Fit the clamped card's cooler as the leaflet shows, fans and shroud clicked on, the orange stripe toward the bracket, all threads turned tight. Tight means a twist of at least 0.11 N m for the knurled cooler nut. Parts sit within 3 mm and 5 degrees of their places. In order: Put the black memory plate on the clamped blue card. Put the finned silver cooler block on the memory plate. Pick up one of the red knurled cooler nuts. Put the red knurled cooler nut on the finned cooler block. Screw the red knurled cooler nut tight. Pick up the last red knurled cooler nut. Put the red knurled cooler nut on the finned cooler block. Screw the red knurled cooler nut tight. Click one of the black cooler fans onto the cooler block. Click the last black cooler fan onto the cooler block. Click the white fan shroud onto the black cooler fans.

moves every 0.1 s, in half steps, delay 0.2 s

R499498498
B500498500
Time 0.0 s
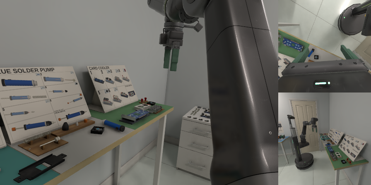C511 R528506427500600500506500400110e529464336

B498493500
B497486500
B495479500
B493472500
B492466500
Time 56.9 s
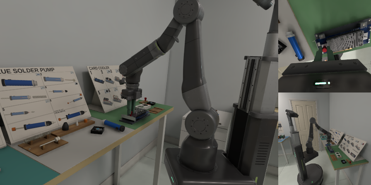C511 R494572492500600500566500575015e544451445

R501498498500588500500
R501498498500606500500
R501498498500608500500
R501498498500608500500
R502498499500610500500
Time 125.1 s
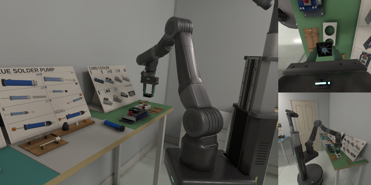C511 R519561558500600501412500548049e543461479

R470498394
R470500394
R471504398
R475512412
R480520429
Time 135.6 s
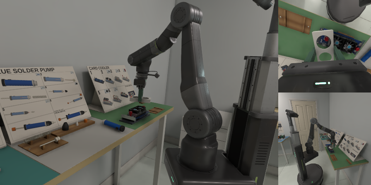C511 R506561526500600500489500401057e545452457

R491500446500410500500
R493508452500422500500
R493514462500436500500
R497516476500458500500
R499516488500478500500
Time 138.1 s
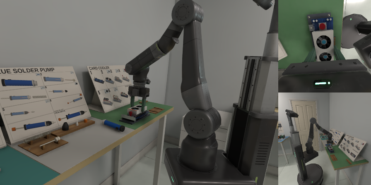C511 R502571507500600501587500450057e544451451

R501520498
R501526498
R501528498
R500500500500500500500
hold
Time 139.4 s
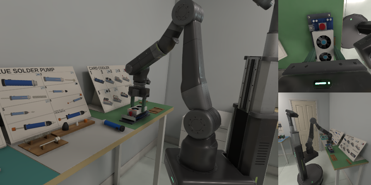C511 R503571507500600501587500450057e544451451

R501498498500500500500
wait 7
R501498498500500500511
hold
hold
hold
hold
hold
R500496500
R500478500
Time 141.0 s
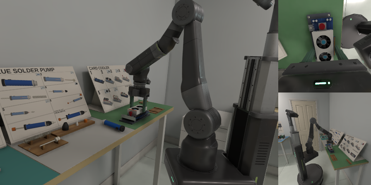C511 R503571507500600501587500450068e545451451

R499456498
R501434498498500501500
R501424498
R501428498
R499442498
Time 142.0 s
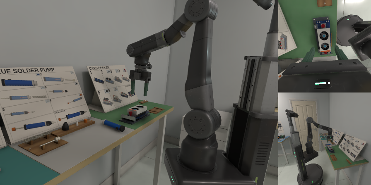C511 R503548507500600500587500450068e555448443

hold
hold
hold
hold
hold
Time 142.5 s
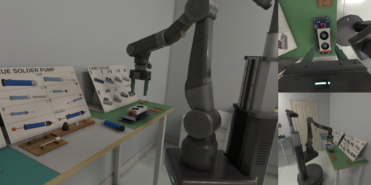C511 R503548507500600500587500450068e555448443

hold
hold
hold
hold
hold
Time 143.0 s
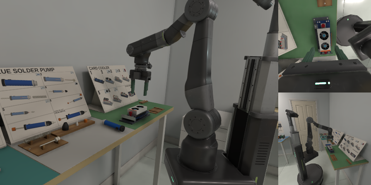C511 R503548507500600500587500450068e555448443

done
